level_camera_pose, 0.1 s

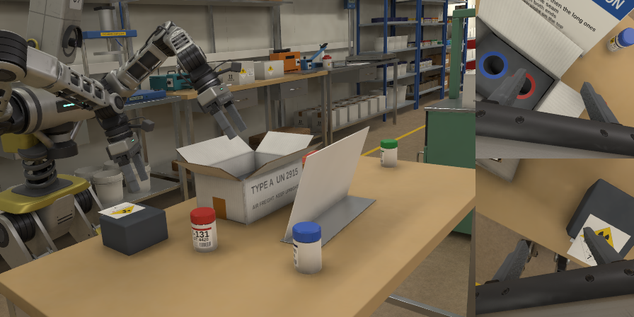R -281 328 1134, 25 97 -1, -2 0 -100, 85. L -17 208 1124, 48 87 -14, -28 0 -96, 85. Base. Camera 455, -2 24 97, 100 7 0
R430582534525597499498500400085 L496552531548587486472500404085 B500500500

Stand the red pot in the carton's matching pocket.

R429582534526597499498500400085 L495552531548587486472500404085 B507500499
